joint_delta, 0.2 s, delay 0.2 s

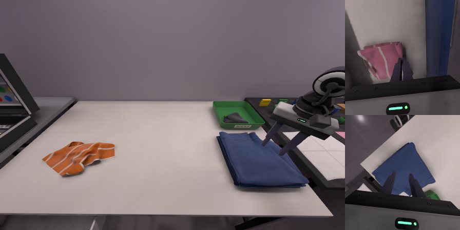R joints 98 74 -92 108 -86 95 -101, 411 -382 1002, 0 0 -100, 71 70 0, 46. L joints 96 129 -138 92 -93 44 -125, 60 623 720, 7 -1 -100, -100 0 -7, 5. Torso joints 395. Base. Head 0 40. Camera 155 0 1374, 77 0 -64, 0 -100 0

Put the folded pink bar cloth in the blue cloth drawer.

L499496497499497500505540 B500500500
